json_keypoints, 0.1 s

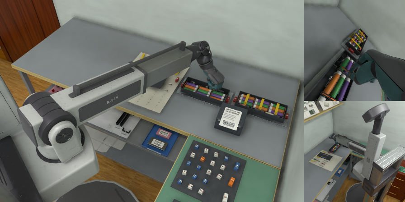R 800 -13 68, -11 5 -99, 42 -90 -10, 0, tips 21 39 123, 21 52 120, 6 36 87, -9 31 79, -18 32 70. Base. Camera -8 -618 1030, 40 55 -73, 80 -60 -2
{"arm": {"points": [813.7, -19.2, 187.0, 796.0, -3.7, 69.0, 804.5, -21.7, 67.0], "thumb": [21.3, 39.4, 122.7], "index": [21.4, 51.8, 119.9], "middle": [6.3, 36.4, 86.7], "ring": [-8.8, 31.4, 78.6], "little": [-18.3, 32.3, 70.2]}, "base": [0.0, 0.0, 0.000]}

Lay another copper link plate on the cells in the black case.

{"arm": {"points": [816.9, -27.9, 174.3, 795.3, -3.9, 58.3, 803.7, -21.7, 54.8], "thumb": [22.5, 47.3, 119.7], "index": [20.6, 45.6, 117.3], "middle": [6.3, 36.5, 86.3], "ring": [-9.2, 31.5, 77.7], "little": [-17.5, 32.2, 69.9]}, "base": [-0.1, -0.1, 0.000]}
